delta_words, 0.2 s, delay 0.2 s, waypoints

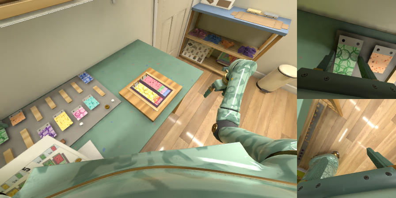R 415 517 342, 0 100 0, 99 0 11, 110. L -765 507 116, 0 100 0, 65 0 76, 65. Base. Camera 532, 0 86 52, 100 0 0

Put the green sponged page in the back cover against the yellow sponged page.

R up 1 L right 0 tipaway 0 close 38 B500500500
